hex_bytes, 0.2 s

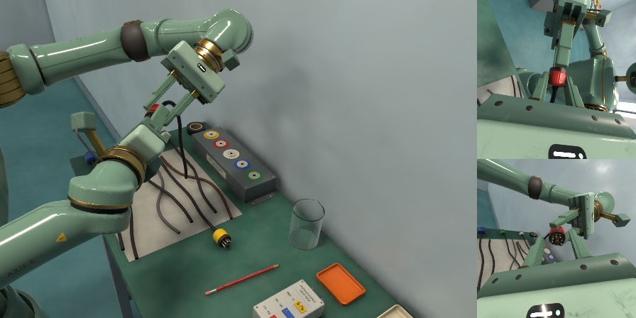R -138 336 568, 13 0 99, 71 -70 -9, 48. L -130 333 598, -59 49 -64, -69 -71 10, 30. Camera 1525, 2 58 81, 100 -3 0

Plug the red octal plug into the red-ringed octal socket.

7FF8006608008008008F57FF7F37FD8197E87F7FFF
